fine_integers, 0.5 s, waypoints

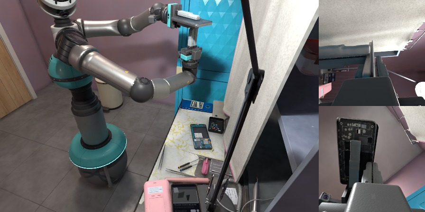R 447 -313 1101, 0 -1 100, 99 11 0, 1. L 418 -360 1112, 14 -99 -1, 0 -1 100, 18. Camera 19 -903 1246, 35 72 -60, 90 -44 -1
44712,-31338,110140,83,23,-14611,63,41778,-35976,111159,15820,1090,1059,1777

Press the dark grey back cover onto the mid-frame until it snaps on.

44669,-31242,110131,-7,-7,-14621,0,41142,-31391,111189,15821,1097,1073,1777
